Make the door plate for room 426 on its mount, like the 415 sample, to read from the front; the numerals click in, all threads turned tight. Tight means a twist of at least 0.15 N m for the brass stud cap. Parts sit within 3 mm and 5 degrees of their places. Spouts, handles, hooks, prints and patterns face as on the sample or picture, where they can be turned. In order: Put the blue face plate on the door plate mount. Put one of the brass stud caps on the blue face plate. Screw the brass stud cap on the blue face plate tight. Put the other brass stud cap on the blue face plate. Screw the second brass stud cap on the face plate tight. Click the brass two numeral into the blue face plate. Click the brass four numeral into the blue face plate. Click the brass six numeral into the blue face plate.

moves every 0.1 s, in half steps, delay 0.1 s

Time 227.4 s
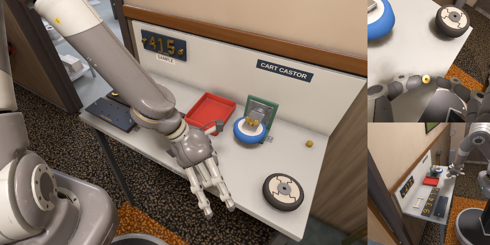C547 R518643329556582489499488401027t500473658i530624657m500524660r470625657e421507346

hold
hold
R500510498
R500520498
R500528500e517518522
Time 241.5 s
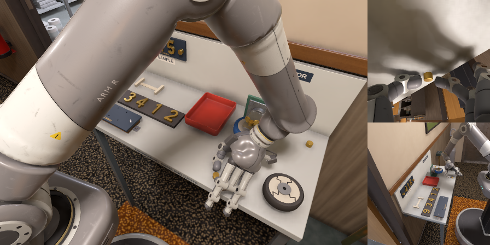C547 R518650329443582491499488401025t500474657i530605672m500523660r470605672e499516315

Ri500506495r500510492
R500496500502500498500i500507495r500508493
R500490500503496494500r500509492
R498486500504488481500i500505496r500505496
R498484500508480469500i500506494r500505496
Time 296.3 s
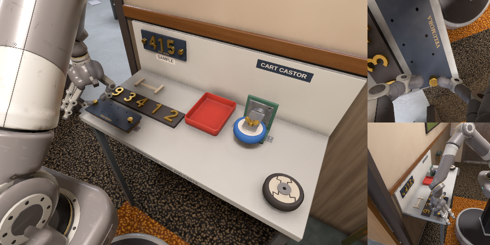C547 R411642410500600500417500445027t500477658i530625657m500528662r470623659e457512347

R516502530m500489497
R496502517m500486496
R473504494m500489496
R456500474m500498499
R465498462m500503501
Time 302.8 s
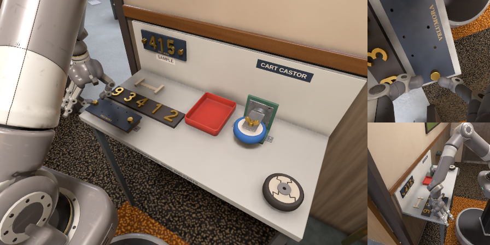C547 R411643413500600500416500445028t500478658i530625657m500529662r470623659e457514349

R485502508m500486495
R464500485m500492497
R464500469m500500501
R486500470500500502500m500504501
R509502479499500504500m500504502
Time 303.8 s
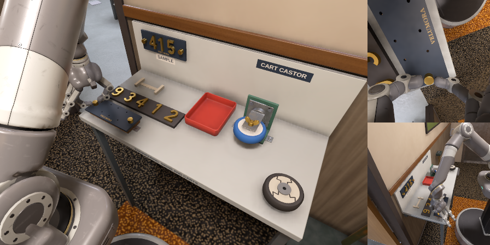C547 R409644409497600498416496446020t500477658i530625657m500521660r470623659e458514348

Rt500505500m500498500
Rt500503498i500499501m500494496r500502498
Rt500511493i500494505m500480488r500499501
Rt500518488i500493506m500469479r500495504
R500500500500506500500t500520487i500492506m500468477r500492506
R500498500500538500500t500520488i500492506m500468478r500491507
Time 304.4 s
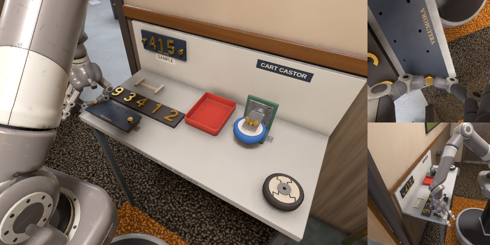C547 R409645409497600498416496446013t500481657i530620660m500517659r470620661e458514348

R500498500500572500500i500492506m500468478r500492506
R500498500500588502500i500492505r500492505
R500498500500592502500i500492505r500495503
R500498500500592500500i500492505r500496503e475484493
R500500500498586500500t500520487i500492505r500494503
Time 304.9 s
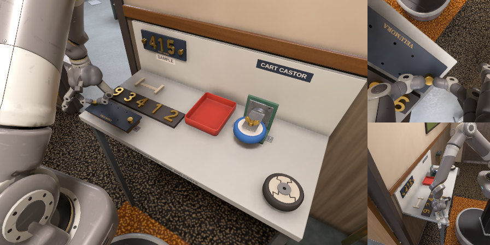C547 R409644409496600501400496506012t500481657i530608669m500517659r470607670e452510346

R498500498500554500500t500521486i500492505r500495503
Ri500492504r500499500
R495502495500502500500r500498501
hold
R495502495498502500500i500498501r500496502
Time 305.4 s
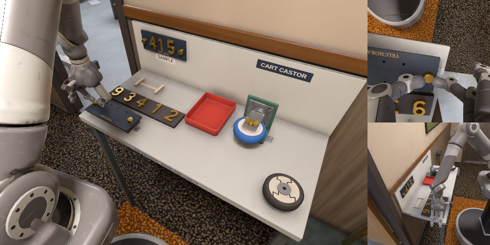C547 R410644410496600502411496546012t500481658i530597675m500517659r470603673e449508346

R495502495500522500500
R495502495500538500500
R495502495500528500500i500499500m500469479r500497501
hold
hold
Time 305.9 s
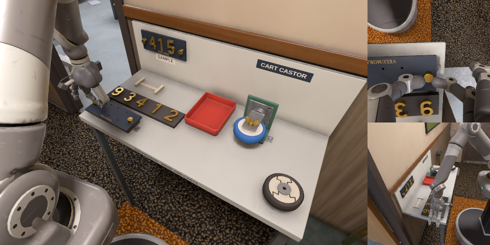C547 R410644410497600503422496562011t500481658i530595676m500516659r470599675e447507345

R493502493498510500500t500521485r500497501
R493502493498520500500
R493502495500526500500
R493502495500524500500
R491502495500514500500
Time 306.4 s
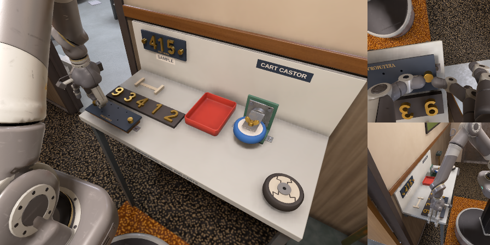C547 R410644410497600503431496572011t500481658i530594676m500515659r470594676e446506345

R491502495
hold
hold
R498500500
hold
hold
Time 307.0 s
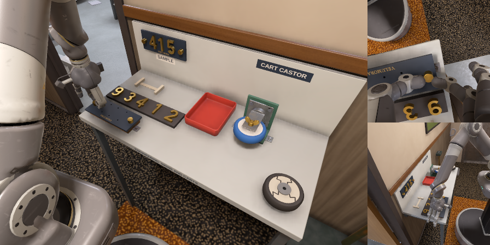C547 R410644410497600503435496576011t500481658i530594676m500515659r470594676e445506345

hold
R500500500
Rt500522484m500470480
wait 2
Rt500516489m500478487
Rt500505497m500493497
Rt500499500m500501500
Rt500497500m500502500
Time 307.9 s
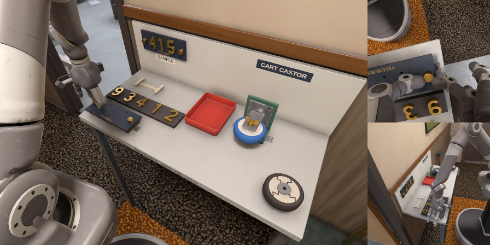C547 R410644410497600503435495576011t500481658i530594676m500515659r470594676e445506345

Rt500496500m500504500
Rt500495500i500502499m500505500r500502499
Rt500492500i500515492m500508500r500515492
Rt500495500i500520489m500505501r500517491
Ri500520488r500516490
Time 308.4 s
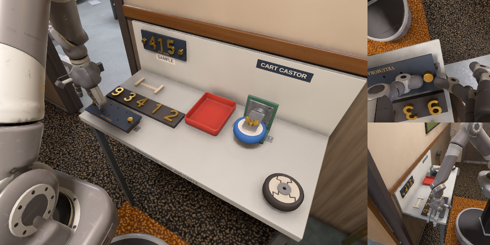C547 R410644410497600503435496576022t500476658i530598674m500521659r470598675e445506345

Ri500516489r500515489
R500498500i500511492r500513490
R496494497496500497500t500501500i500507494r500510492
R491490495493500495500t500496500m500505500r500505496
R496484497t500490502i500503497m500513504r500503498
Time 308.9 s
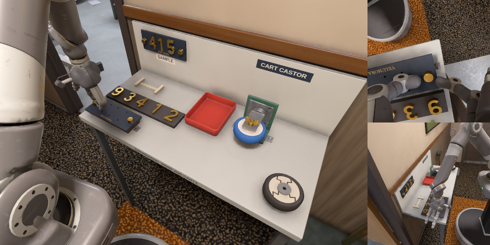C547 R410644410498600502435497576028t500473658i530622659m500524660r470622659e444506345

R510480499t500488505m500514506
R535478493500502498500
R557480488m500504502
R578484483
R592488482
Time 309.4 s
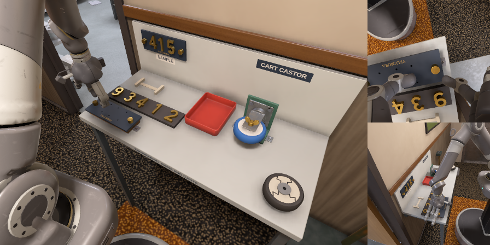C547 R416639408500600500436500577053t500461662i530622659m500538666r470625657e446503341

R598492481t500499500
R596496481500506500500
R594500479498530500500t500499501
R592500482498556500500
R588500482500572500500
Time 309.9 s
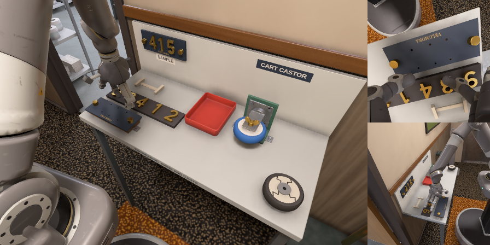C547 R442637402500600500444500583055t500460663i530622659m500538666r470625657e456499332

R586500482500578500500
R586502482500582498500
R585504485500580498500
R580508483500576500500
R577510484500570500500
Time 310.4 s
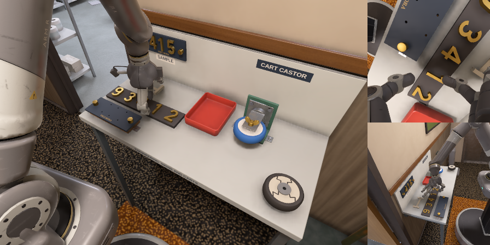C547 R466637397500600500514500599055t500459664i530622659m500538666r470625657e459497328

R569510485500554500500
R557508488500536500500
R541506492500516498500
R526504497
hold
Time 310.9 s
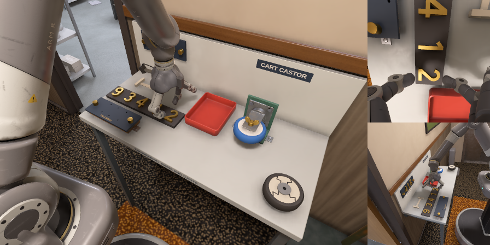C547 R483640393500600500556500583055t500459664i530622659m500538666r470625657e463499328

R502500498
R500500498500500500500
R500500500
R500502500e508502499
R500510500
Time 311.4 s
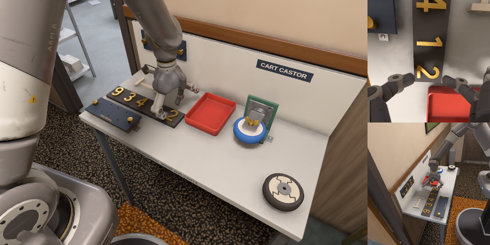C547 R484640392500600500555500583055t500459664i530622659m500538666r470625657e463499328

R500518500
R498526500
R498528500
R500522498
R500516498
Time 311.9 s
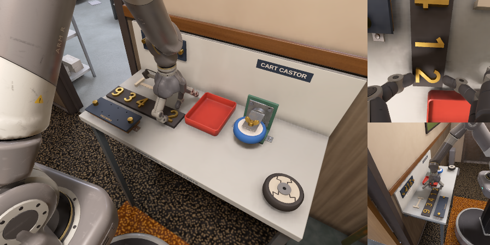C547 R484645393500600500555500583055t500459664i530622659m500538666r470625657e466501331

R500508500
hold
hold
Rt500500499i500503497m500499499
Rt500505494m500495494
hold
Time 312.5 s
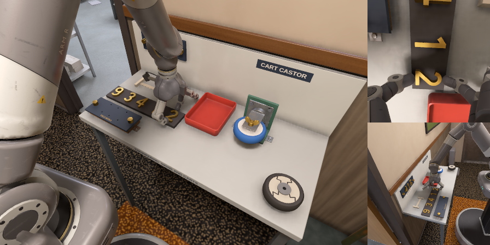C547 R484647392500600500555500583055t500459664i530622659m500538666r470625657e466502332

Ri500503497m500496496
Rt500499503m500499502
Rt500500504i500500499m500497502r500497503
Ri500498502r500494505
Rt500502500i500497502m500496498r500493506
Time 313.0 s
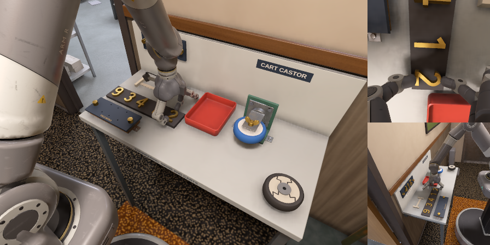C547 R484647393500600500555500583048t500463660i530620661m500534662r470624658e466502332

Ri500498501r500494505
Rr500494505
Rt500502499i500502499r500496503
Rr500498501
R500498500t500503499
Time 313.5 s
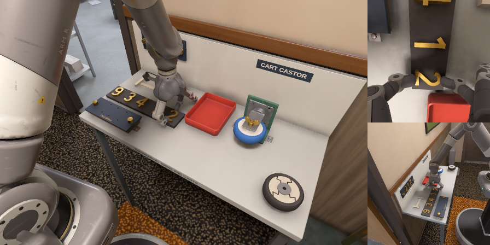C547 R484647392500600500555500583047t500463661i530611668m500533661r470615665e466502332

R500490500
R498478500t500504497m500495498
R494464501t500504497i500499501
R474460501t500505496i500497502m500494497r500504497
R446462503t500505497i500496503m500493497r500503498
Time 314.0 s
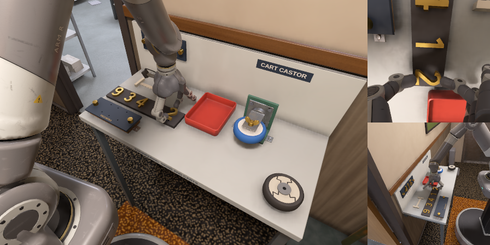C547 R484643393500600500555500583046t500464659i530615665m500533661r470609670e464500329

R424472506i500496503m500491497r500502499
R414484507t500505498i500495504r500501499
R412494508i500496502r500499500
R412498506
R412498506i500498501r500495503
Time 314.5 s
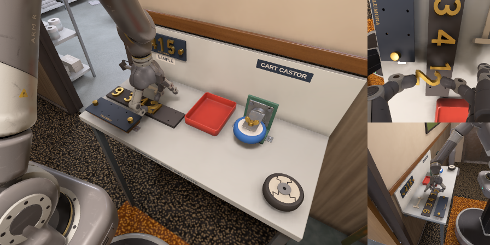C547 R464636394500600500555500583046t500464658i530608670m500533661r470609670e454495327

R412500508500498502500i500493504m500491496r500493504
R412502508
R414502505
R420504505i500496502r500496502
R432510505
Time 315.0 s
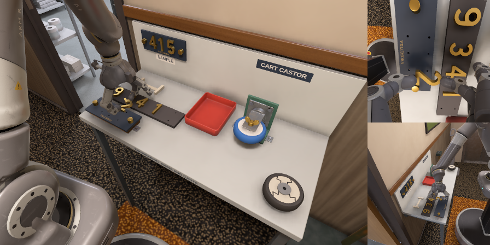C547 R440636397500600500555500584046t500464658i530601674m500533661r470602673e444495330

R454514504
R476514501i500498501r500497501
R492510501
R500504500
Ri500498500r500498501
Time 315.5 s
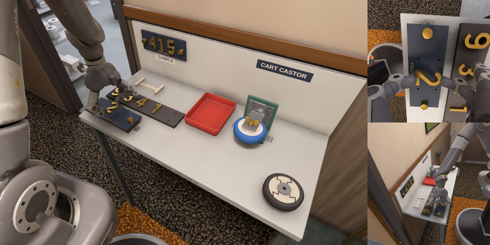C547 R429640398500600500555500584046t500464658i530598675m500533661r470597675e440496333

hold
Ri500498501
R500500500500502498500
R500502498497502494500
R498506498497502492500
